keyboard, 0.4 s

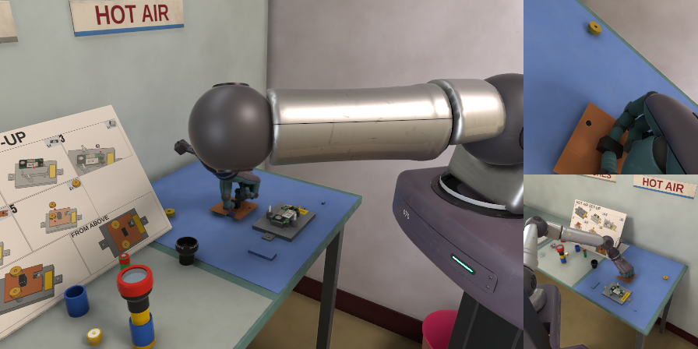R -55 479 848, 0 100 0, 50 0 87, 2, tips 18 33 106, 18 58 108, 7 43 69, -10 40 61, -21 39 55. Base. Camera 1273, 1 42 91, 100 -2 0

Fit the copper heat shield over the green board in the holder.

> d12 r41 s5 q19 x2 middle 0 0 -4 ring 0 1 -3 little 0 1 -2
